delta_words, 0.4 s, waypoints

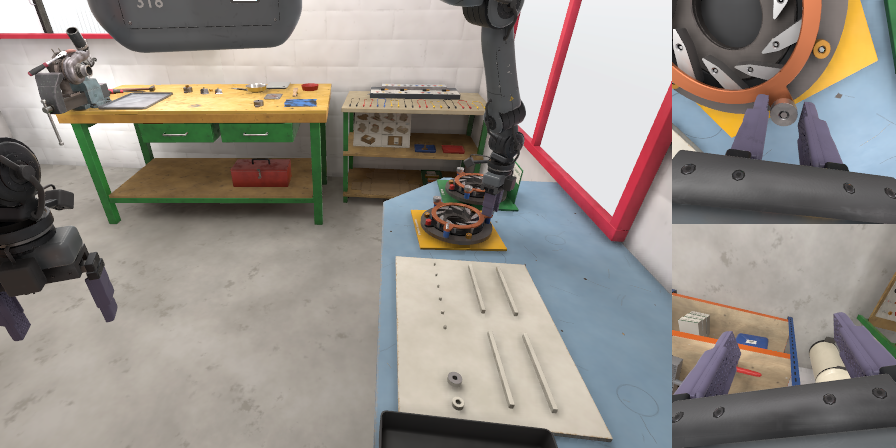R -362 354 352, 0 100 0, 95 0 30, 94. L 457 536 965, 0 100 0, 71 0 71, 32. Base. Camera 613, -1 52 86, 100 1 0

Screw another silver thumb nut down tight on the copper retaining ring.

L right 0 ccw 19 close 32 B500500500
